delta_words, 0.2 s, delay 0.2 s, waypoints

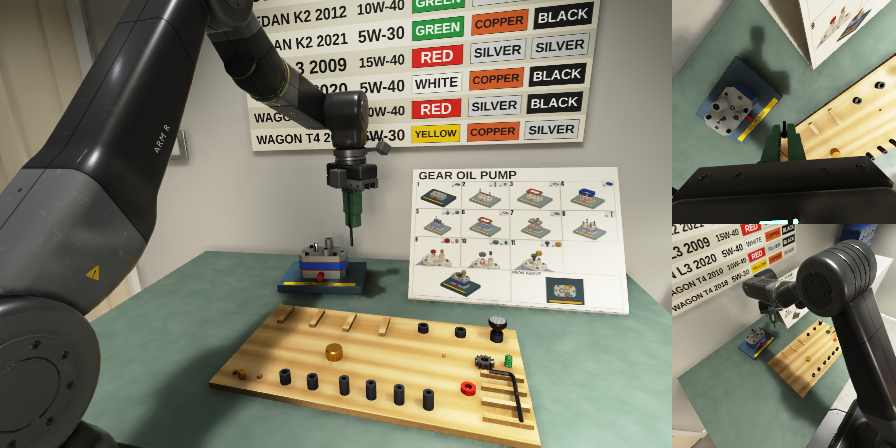R 25 227 795, 0 100 -1, 62 0 -79, 9. Base. Camera 410, -1 28 96, 100 5 0

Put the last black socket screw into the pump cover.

R left 25 up 1 away 98 ccw 15 close 9 B500500500
